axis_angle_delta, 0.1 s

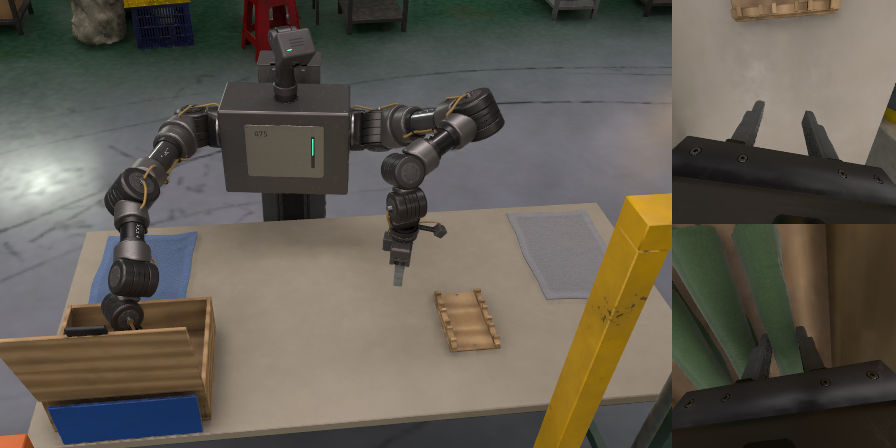R 740 -297 39, 19 3 -98, 97 13 19, 32. L 493 304 181, 0 0 -100, 99 -17 0, 50. Base. Camera 1642 156 1259, -78 -1 -63, -2 100 1

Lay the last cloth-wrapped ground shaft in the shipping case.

right position: 0.0 0.1 0.3; rotation: -0.19 -0.96 0.22 0.2; gripper: 0.0
left position: -0.1 0.1 0.0; rotation: -0.50 -0.87 0.04 0.1
base: 0.0 0.0 0.0
